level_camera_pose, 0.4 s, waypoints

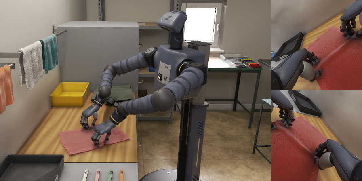R -256 716 1386, -2 99 -10, -79 -8 -60, 5, tips 16 42 120, 20 59 124, 4 65 124, -13 62 121, -28 64 109. L -172 714 1225, -10 99 5, 95 8 30, 26, tips 15 -28 124, 21 -69 125, 4 -69 125, -13 -69 121, -28 -71 110. Base. Camera 731, 0 33 94, 100 -1 0
R436679597498599490421492440005t500500500i500500500m500500500r500500500l500500500 L457679556490599505595508530026t500500500i500500500m500500500r500500500l500500500 B500500500

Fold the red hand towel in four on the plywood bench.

R436680597499599490421493440016t498490504i501503501m500500501r500498500l500498500 L457679556491599505595507530020t501493499i500506499m500503500r500505500l500505500
